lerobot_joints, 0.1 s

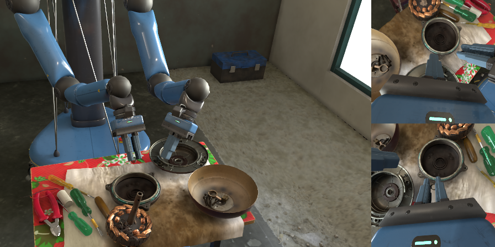R joints -32 37 83 -14 -83 -164, 678 99 84, 63 12 -77, 22 -97 3, 16. L joints 9 42 79 33 -98 131, 721 189 110, 39 -49 -78, -79 -62 0, 0. Torso joints 282. Camera 1623 -73 834, -79 28 -54, 28 96 8
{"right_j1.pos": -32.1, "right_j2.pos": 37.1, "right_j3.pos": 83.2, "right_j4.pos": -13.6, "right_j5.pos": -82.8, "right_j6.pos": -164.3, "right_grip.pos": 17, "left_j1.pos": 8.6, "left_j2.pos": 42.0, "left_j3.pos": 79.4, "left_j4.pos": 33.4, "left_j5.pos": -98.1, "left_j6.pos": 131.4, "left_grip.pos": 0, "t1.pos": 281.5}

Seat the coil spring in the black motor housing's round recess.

{"right_j1.pos": -29.9, "right_j2.pos": 42.6, "right_j3.pos": 74.1, "right_j4.pos": -11.1, "right_j5.pos": -81.7, "right_j6.pos": -164.7, "right_grip.pos": 0, "left_j1.pos": 15.1, "left_j2.pos": 39.6, "left_j3.pos": 82.4, "left_j4.pos": 39.7, "left_j5.pos": -101.2, "left_j6.pos": 126.6, "left_grip.pos": 0, "t1.pos": 281.5}
